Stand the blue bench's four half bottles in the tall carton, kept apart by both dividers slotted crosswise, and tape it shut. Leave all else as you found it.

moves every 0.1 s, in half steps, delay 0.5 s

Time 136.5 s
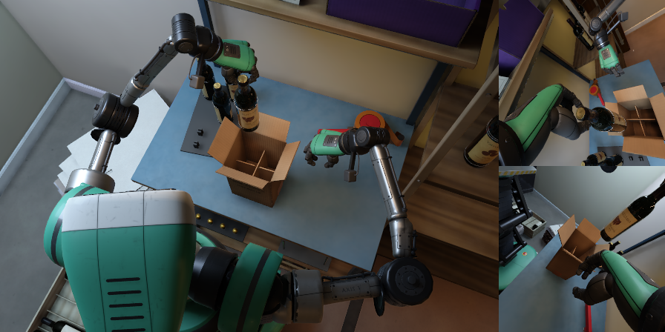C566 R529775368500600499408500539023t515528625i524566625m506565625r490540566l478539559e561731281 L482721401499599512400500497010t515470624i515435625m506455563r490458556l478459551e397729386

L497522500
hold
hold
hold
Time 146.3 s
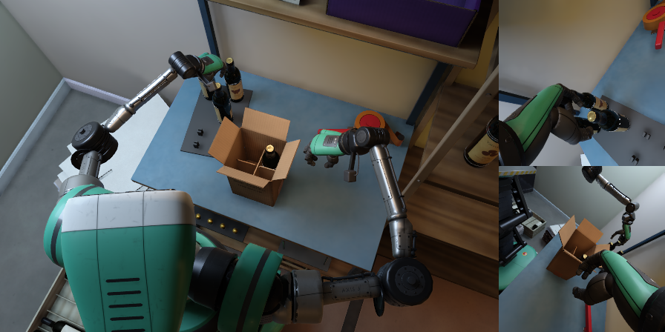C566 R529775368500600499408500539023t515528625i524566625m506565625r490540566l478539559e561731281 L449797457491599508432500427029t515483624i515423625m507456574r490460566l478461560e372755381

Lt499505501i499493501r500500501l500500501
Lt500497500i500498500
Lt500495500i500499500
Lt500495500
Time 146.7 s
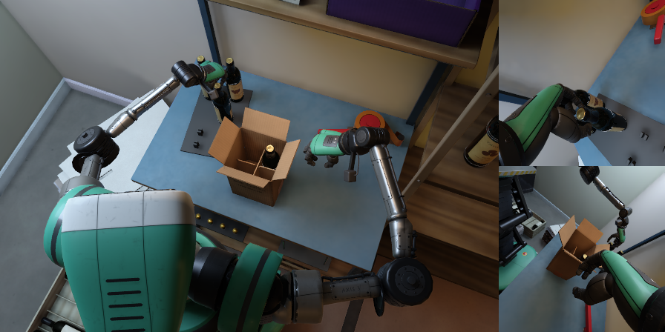C566 R529775368500600499408500539023t515528625i524566625m506565625r490540566l478539559e561731281 L449806456492599508432500427015t516475623i516433624m507456573r490460565l478461559e372759379

Lt500496500
Lt500497500
Lt500497500i500499500
Lt500497500
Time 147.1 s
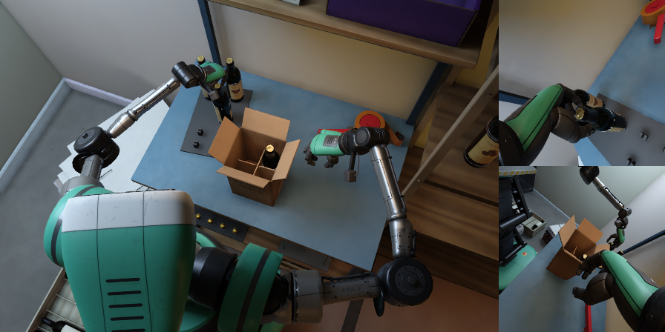C566 R529775368500600499408500539023t515528625i524566625m506565625r490540566l478539559e561731281 L449806456492599508432500427021t515478624i515427625m507456575r490460566l478461560e372759379

L500500500t500497500
Lt500501500
Lt501492498i501509499m500500498r500500499l501500499
Lt501480493i502521495m500500497r500500497l501500497
Lt503469487i504531489m500500497
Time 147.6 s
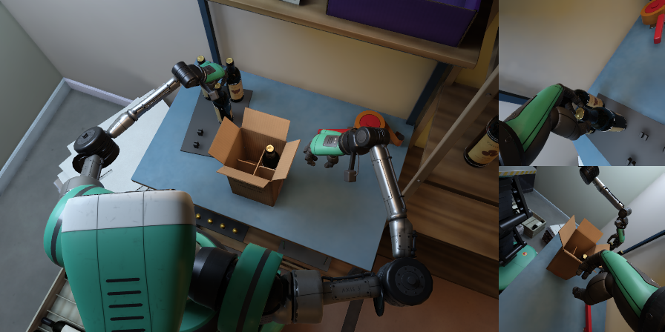C566 R529775368500600499408500539023t515528625i524566625m506565625r490540566l478539559e561731281 L449806456492599508432500427016t515472624i515426625m507456575r490460566l478461560e372759379

Lt503469486i504531488m500500497r500500497l501500497
Lt504468486i505532488m500500497r500500497l501499497
Li502532487m500500497r500500497
Lt507468485m500500497r500500497l500500498
Li505530488m500500497r500500497l500500498
hold
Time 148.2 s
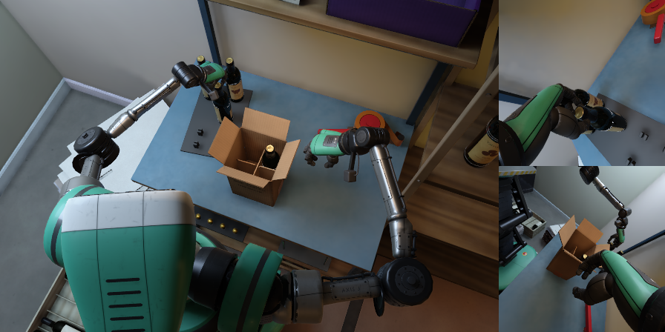C566 R529775368500600499408500539023t515528625i524566625m506565625r490540566l478539559e561731281 L449806456492599508432500427009t515468623i516431625m507456572r490460564l479461557e372759379

Lt504468485i501531487m500500497r500499498l500499498
hold
Lt513469485i492529487m500500497l500499499
L499488498t515468485i496530487m500499498r499499499l500499499
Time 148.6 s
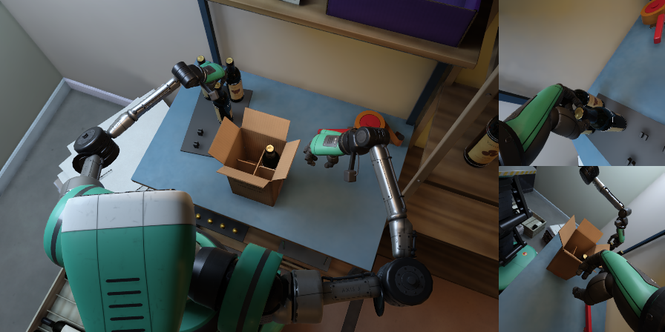C566 R529775368500600499408500539023t515528625i524566625m506565625r490540566l478539559e561731281 L449806456492599508432500427009t514468624i515432624m507456568r490460560l479460554e372759379

L499470498
L499450496i504530488r500499499
L496434488
L491420474t501468485r500498499
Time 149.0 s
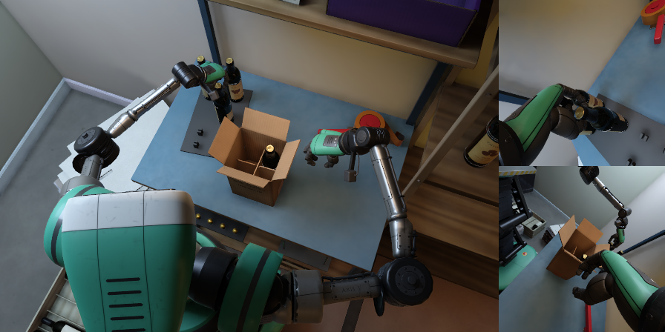C566 R529775368500600499408500539023t515528625i524566625m506565625r490540566l478539559e561731281 L449806456492599508432501427007t509466623i524434625m507456565r490459558l479460552e372759379

L486410461
L481404452t497469485e457470499
L479400448e461466501
L479400448e466468501
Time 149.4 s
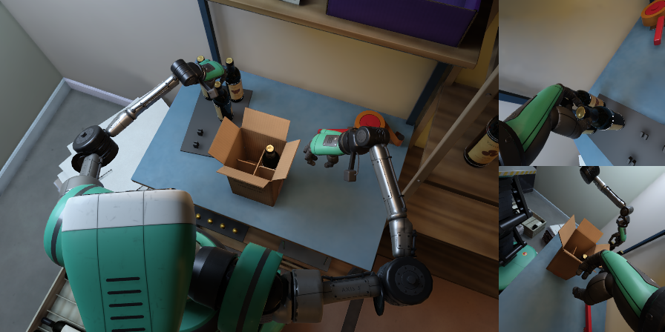C566 R529775369500600499408500539023t515528625i524566625m506565625r490540566l478539559e561731281 L449802456491599508432500427009t521468624i515432625m507455563r490458557l478459551e371758379

L479402448t497469486i506531487e473470500
L481400452498502501500e480468503
L485394459500506500500e490462507
L488392467500512500500t497469486i506532487e497462510
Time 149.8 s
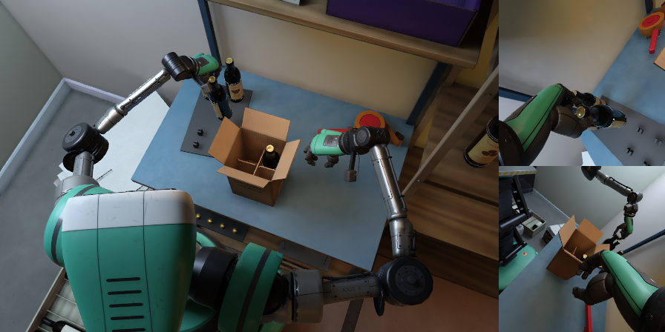C566 R529775368499600499408500539023t515528625i524566625m506565625r490540566l478539559e561731281 L446785449492599509432501427009t523467623i515432625m507455563r490457556l478459551e365753379

L489388476500520500500e506462511
L493388480500524500500e515460514
L495386484499526498500e518454514
L503392480498528501500
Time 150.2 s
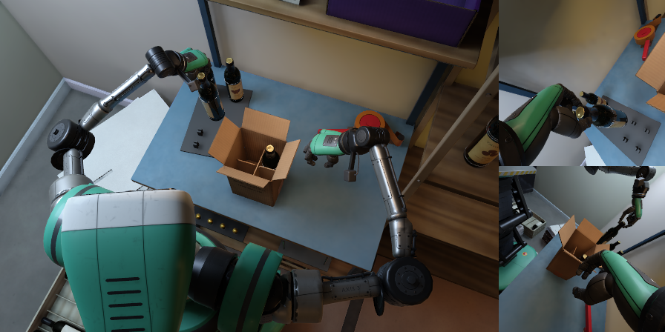C566 R529775368500600499408500539023t515528625i524566625m506565625r490540566l478539559e561731281 L442765438491599509432501427009t521467624i514431625m507455563r490457556l478459551e358747379

L513400473500532500500
L528420464500534500500
L541446457500536500500
L553470451500538500500
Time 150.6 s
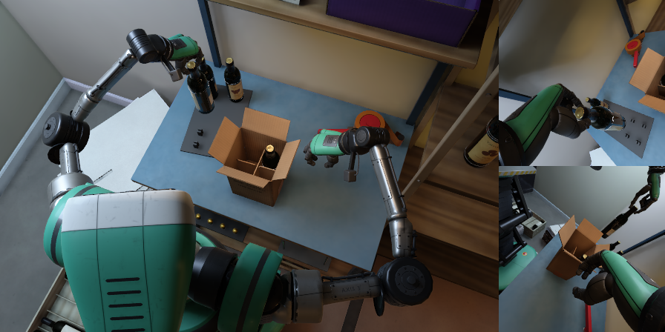C566 R529775368500600499408500539023t515528625i524566625m506565625r490540566l478539559e561731281 L440743433492599510423501436009t516467624i515431625m507455563r490457556l478459551e359739382

L561486447499538498500
L563494448499536498500
L563498448500536500500
L564496445500536500500
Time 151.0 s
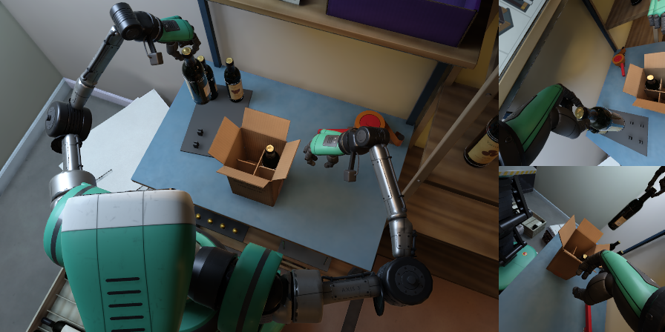C566 R529775368500600499408500539023t515528625i524566625m506565625r490540566l478539559e561731281 L442724428495599512411500454009t515467624i515431625m507455563r490457556l478459551e365730385

L564496445500538500500
L562500446500538500500
L562506449499536498500
L552522456499528498500e529508499
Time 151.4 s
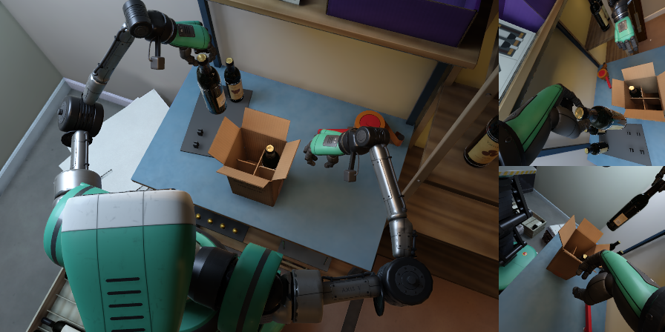C566 R529775368500600499408500539023t515528625i524566625m506565625r490540566l478539559e561731281 L454720418498599512402500480009t515467624i515431625m507455563r490457556l478459551e374729387

L534544472500518497500e509524498
L514554485502510499500
L502550496
L497534500
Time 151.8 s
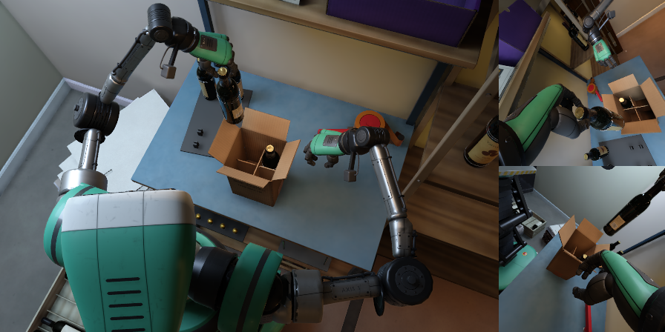C566 R529775368500600499408500539023t515528625i524566625m506565625r490540566l478539559e561731281 L468721407500599513400499507009t515467624i515431625m507455563r490457556l478459551e385728387

hold
hold
hold
hold
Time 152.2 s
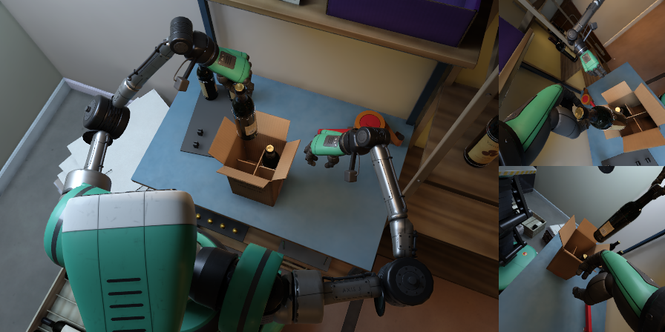C566 R529775368499600499408500539023t515528625i524566625m506565625r490540566l478539559e561731281 L476729400503599513402500522009t515468624i515431625m507455563r490457556l478459551e388733387

L499516498
L498538497t502469485i506532486
L498556497
L497560500
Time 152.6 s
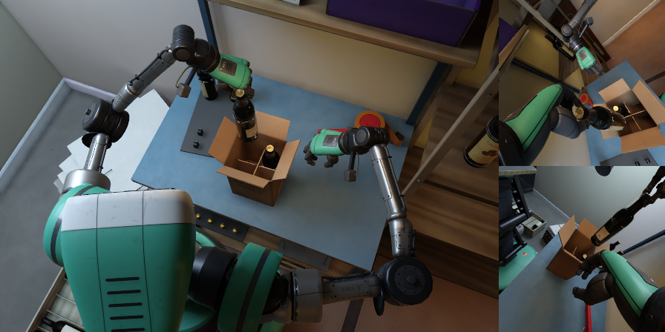C566 R529775368500600499408500539023t515528625i524566625m506565625r490540566l478539559e561731281 L476734401503599513402500522009t515468624i515431625m507455563r490457556l478459551e387736387

L496566501
L495568504
L495568506
L496566505
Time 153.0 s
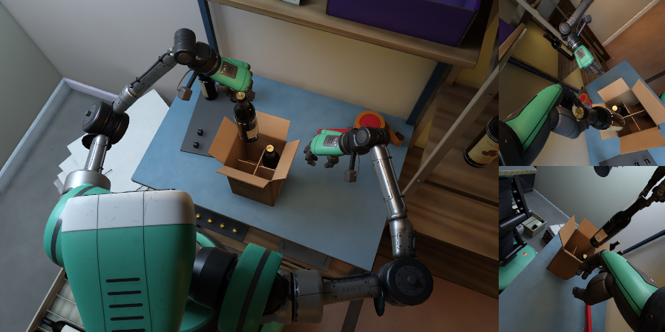C566 R529775368500600499408500539023t515528625i524566625m506565625r490540566l478539559e561731281 L476738400503599513403500522009t515467624i515431625m507455563r490457556l478459551e386738386

L495554504
L497540502
L500520500
hold
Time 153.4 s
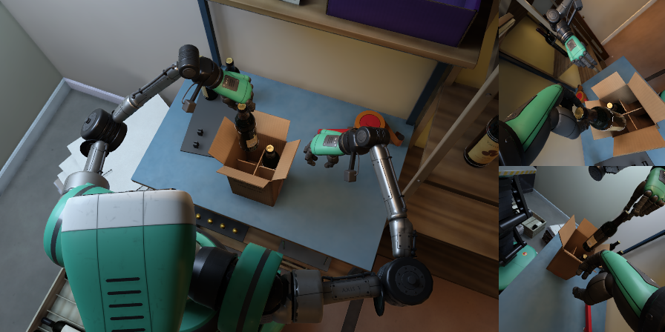C566 R529775368500600499408500539023t515528625i524566625m506565625r490540566l478539559e561731281 L475752401503599513402500522010t514468624i515432625m507455563r490457556l478459551e381746385

hold
L499494498
hold
hold
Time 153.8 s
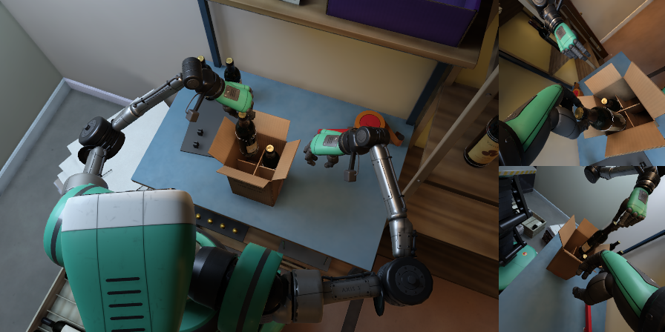C566 R529775368500600499408500539023t515528625i524566625m506565625r490540566l478539559e561731281 L475764402503599513403500522009t514468624i515432625m507455563r490457556l478459551e378752382

L497506500
L497518500
L497526500
L497526500
L499528498
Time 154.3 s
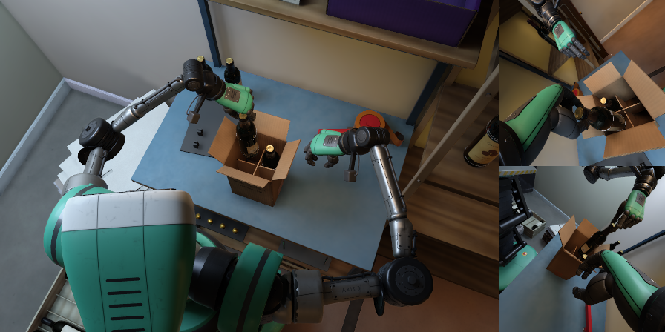C566 R529775368500600499408500539023t515528625i524566625m506565625r490540566l478539559e561731281 L475765402503599513403500522010t514468624i515432625m507455563r490457556l478459551e378753382

L499534498
L500548497
L502562496
L504570495
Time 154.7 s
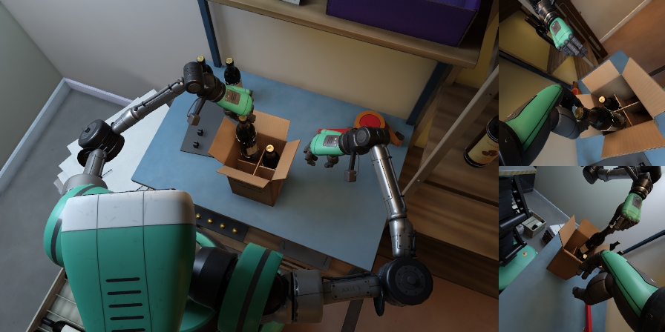C566 R529775368500600499408500539023t515528625i524566625m506565625r490540566l478539559e561731281 L474769402503599513403500522010t514468624i515432625m507455563r490457556l478459551e377755381

L502572496e490522487
L502570496e490520487
L500566497
L500550497
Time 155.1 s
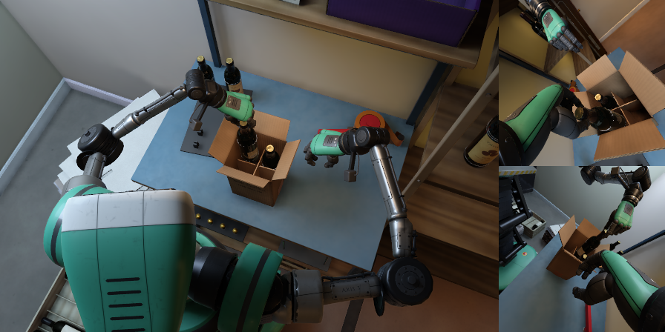C566 R529775368500600499408500539023t515528625i524566625m506565625r490540566l478539559e561731281 L474777402503599513403500522010t514468624i515432625m507455563r490457556l478459551e375758380

L500534497
L500524497
L500522497
L502522499
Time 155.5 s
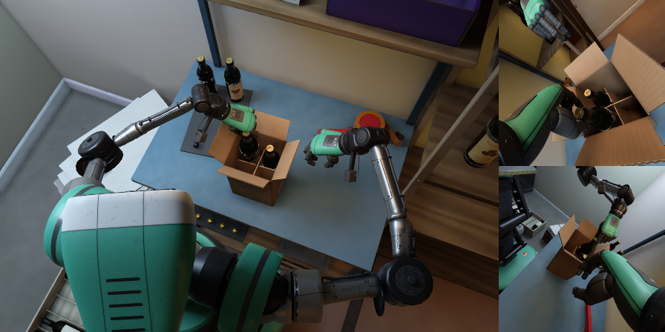C566 R529775368500600499408500539023t515528625i524566625m506565625r490540566l478539559e561731281 L475793401503599513403500522010t514468624i515432625m507455563r490457556l478459551e373763377

L502520499
L499510498
hold
hold
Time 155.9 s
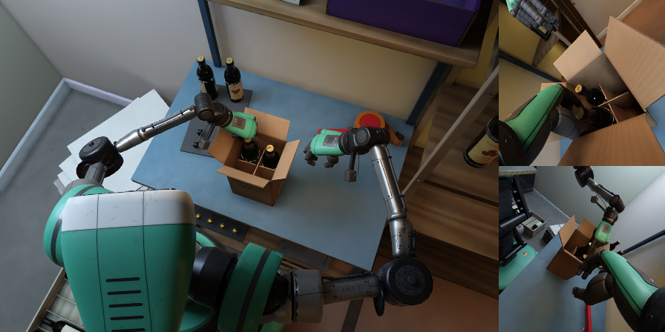C566 R529775368500600499408500539023t515528625i524566625m506565625r490540566l478539559e561731281 L475802401503599513403500522010t514468624i515432625m507455563r490457556l478459551e373767374

Lt505468486
L500504500t504475490i504525491
Lt501491498i501509498
L497502500498500501500t500501500i500499500
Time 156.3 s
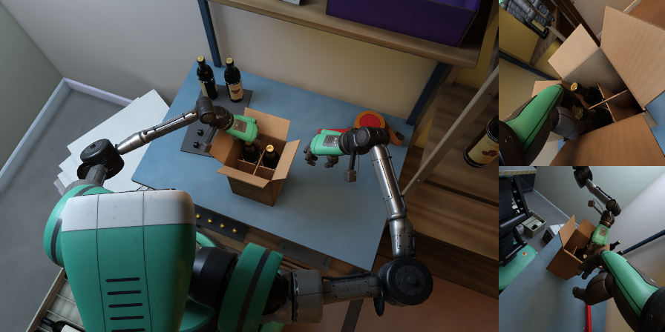C566 R529775368500600499408500539023t515528625i524566625m506565625r490540566l478539559e561731281 L476806401503599513403500522009t513468623i515432625m507455563r490457556l478459551e373768374

L496502498t500502500
L496500498t500502500i500499500
L496490498t500502500i500499500
L496474498t500503500
L497450500
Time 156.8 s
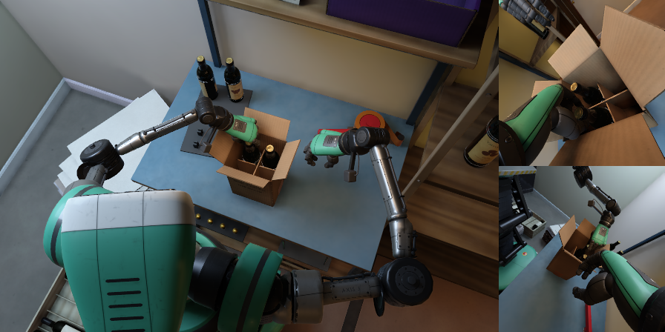C566 R529775368500600499408500539023t515528625i524566625m506565625r490540566l478539559e561731281 L476806401503599513403501522011t513468624i514430625m507455563r490457556l478459551e373768374

L498428501
L498408501i501500500
L499398506500496500500t501507500i500497500m500501505r500501502l501502502
L489406523500488500500t502513500i501491500m500502507r500502506l500502505
